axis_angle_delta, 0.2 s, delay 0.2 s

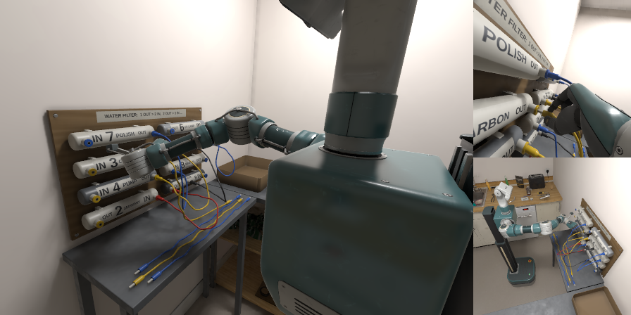R 716 -142 275, 60 -51 -61, 14 -69 71, 1, tips 16 35 124, 16 58 126, 7 45 63, -10 43 56, -22 42 51. Base. Camera 6 312 505, 58 -77 -27, -79 -61 5

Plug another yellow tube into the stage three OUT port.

position: 0.2 0.2 0.0; rotation: 0.01 0.13 0.99 0.1; gripper: 0.0; thumb: -0.1 1.0 -0.3; index: 0.2 -1.1 -0.4; middle: 0.0 0.0 0.0; ring: 0.0 0.0 0.0; little: 0.0 0.0 0.0
base: 0.0 0.0 0.0
